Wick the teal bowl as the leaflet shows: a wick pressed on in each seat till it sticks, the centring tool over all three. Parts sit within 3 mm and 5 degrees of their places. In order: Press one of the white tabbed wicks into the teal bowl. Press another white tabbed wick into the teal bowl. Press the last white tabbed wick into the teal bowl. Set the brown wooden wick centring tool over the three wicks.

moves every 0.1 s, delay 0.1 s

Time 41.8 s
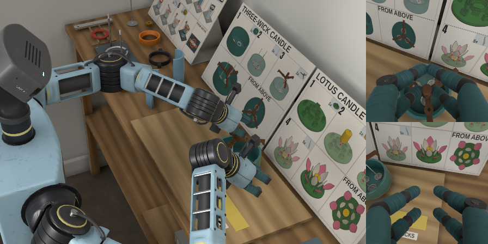C539 R544749509557572540558500418017t519483631i519517631m481517631r481483631e502738417 L536752563549570552572500431000t519507630i519493631m481486631r481514631e449720582

L497508499
hold
hold
hold
L498496500
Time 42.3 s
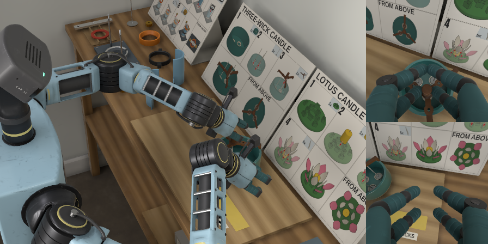C539 R544749509557572540558500418017t519483631i519517631m481517631r481483631e502738417 L535754563549570552573501431000t519507630i519493631m481486631r481514631e449721582

L500492501
L508490503
L516490506
L516493506
L510495504
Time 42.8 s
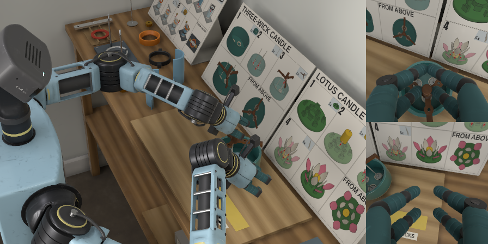C539 R544749509557572540558500418017t519483631i519517631m481517631r481483631e502738417 L537752563548571552573501431000t519507630i519493631m481486631r481514631e450720581

hold
hold
hold
hold
L498502506501500499500
L496504511503500498500
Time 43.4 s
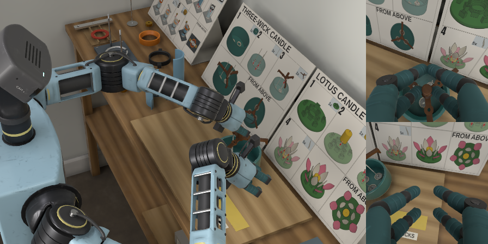C539 R544749509557572540558500418017t519483631i519517631m481517631r481483631e502738417 L540751564548571552573501431000t519507630i519493631m481486631r481514631e450719580

L496506512
L496506508
hold
hold
hold
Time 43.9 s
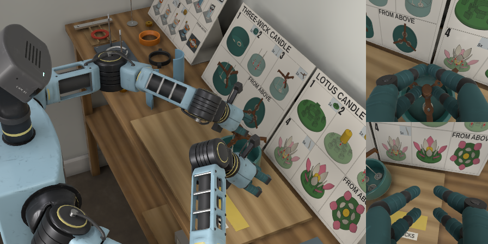C539 R544749509557572540558500418017t519483631i519517631m481517631r481483631e502738417 L539753567550568553573501431000t519507630i519493631m481486631r481514631e449720582

L499500500
hold
hold
L498499500
hold
hold
L498499500
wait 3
L498500500
L498502500
L498504500
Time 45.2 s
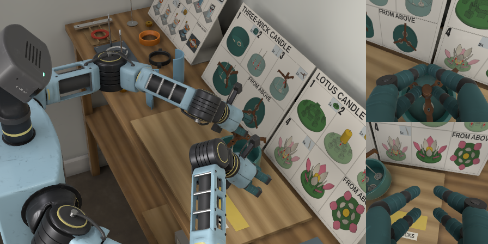C539 R544749509557572540558500418017t519483631i519517631m481517631r481483631e502738417 L539753567550568554573501431000t519507630i519493631m481486631r481514631e449720582

L499506500
L499508500
L499510500
L499512500
L498514500
